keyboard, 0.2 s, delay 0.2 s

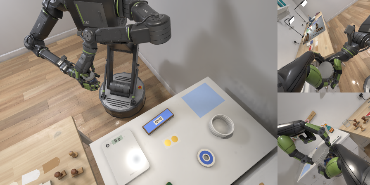R -265 663 502, 100 7 6, 6 3 -100, 34, tips 18 27 123, 20 93 128, 4 60 125, -12 75 121, -30 80 109. L -303 614 499, 2 100 3, 71 -4 71, 54, tips 17 -12 124, 23 -81 125, 6 -81 125, -10 -43 56, -22 -41 51. Camera 799, -4 85 52, 100 5 0

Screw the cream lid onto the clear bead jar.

R> z2 thumb 0 -12 2 index 0 6 -1 middle 0 4 1 ring 0 1 0 little -1 3 0 L> x15
